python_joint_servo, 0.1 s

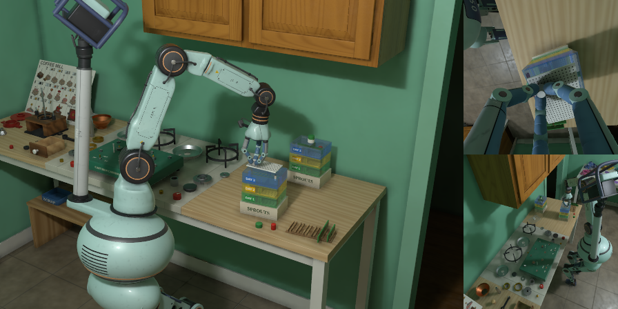R joints 45 9 104 7 67 -6, 284 -287 213, -9 7 -99, 73 -67 -12, 8, tips 0 -11 146, 12 7 146, -10 5 146. Torso joints 212. Base. Camera -1435 -1264 1116, 77 48 -41, 53 -85 0
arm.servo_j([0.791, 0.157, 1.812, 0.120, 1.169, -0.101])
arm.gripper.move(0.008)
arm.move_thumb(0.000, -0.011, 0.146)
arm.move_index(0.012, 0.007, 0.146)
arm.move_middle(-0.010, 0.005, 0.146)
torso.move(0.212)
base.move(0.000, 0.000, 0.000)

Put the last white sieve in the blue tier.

arm.servo_j([0.789, 0.172, 1.825, 0.115, 1.137, -0.102])
arm.gripper.move(0.000)
arm.move_thumb(0.000, 0.003, 0.137)
arm.move_index(-0.008, -0.005, 0.133)
arm.move_middle(0.009, -0.005, 0.133)
